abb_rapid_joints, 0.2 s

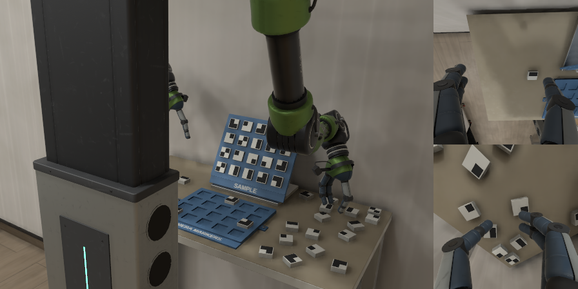R joints -3 21 64 -32 -110 -55, 545 -249 66, -1 0 -100, 59 81 0, 44, tips 0 -31 145, 12 30 147, -12 30 146. L joints 25 36 54 36 -111 65, 614 400 158, -1 0 -100, -13 -99 0, 126, tips 0 75 145, 12 -74 147, -12 -74 147. Torso joints 775. Base. Camera -629 -540 632, 81 49 -32, 52 -85 3
T_ROB_R: MoveAbsJ [-3.1,20.7,64.0,-31.7,-109.7,-55.0], vmax, fine, tool0;
T_ROB_R: g_MoveTo 43.7;
T_ROB_R: Set_thumb [0.0,-31.0,145.0];
T_ROB_R: Set_index [11.5,29.7,146.6];
T_ROB_R: Set_middle [-11.5,29.8,146.5];
T_ROB_L: MoveAbsJ [24.7,36.4,54.1,35.6,-110.6,64.8], vmax, fine, tool0;
T_ROB_L: g_MoveTo 126.1;
T_ROB_L: Set_thumb [0.0,75.2,145.4];
T_ROB_L: Set_index [11.5,-74.1,146.5];
T_ROB_L: Set_middle [-11.5,-74.1,146.5];
Set_torso [775.5];
Set_base [0.0,0.0,0.0];

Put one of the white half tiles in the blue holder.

T_ROB_R: MoveAbsJ [3.8,24.1,57.2,-31.8,-105.9,-53.6], vmax, fine, tool0;
T_ROB_R: g_MoveTo 43.8;
T_ROB_R: Set_thumb [0.0,-31.2,145.0];
T_ROB_R: Set_index [11.5,29.8,146.5];
T_ROB_R: Set_middle [-11.5,29.9,146.4];
T_ROB_L: MoveAbsJ [24.8,36.3,54.2,35.6,-110.6,64.8], vmax, fine, tool0;
Set_base [-0.2,0.0,0.0];
